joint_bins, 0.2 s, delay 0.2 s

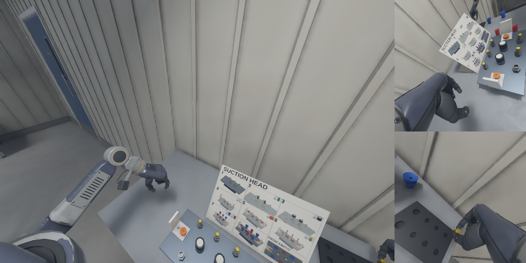R joints 87 50 -64 60 62 -55 -31, 441 -607 101, 0 0 -100, 98 -19 0, 1, tips 15 33 124, 16 55 126, 7 43 68, -9 40 60, -21 40 54. L joints 78 56 -72 102 84 -85 -44, 422 272 242, 0 0 -100, -50 87 0, 22, tips 15 -21 124, 15 -73 125, 6 -43 74, -10 -40 66, -21 -39 60. Torso joints 732. Base. Camera 119 22 765, 82 21 -54, 25 -97 0

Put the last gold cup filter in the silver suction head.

129 130 129 132 128 124 131 0 128 128 128 128 128 128 128 128 127 127 129 127 128 129 127 128 128 128 128 128 128 128 58 128 128 128 128 128 128 128 128 128 128 128 128 128 128 128 128 128 128 128
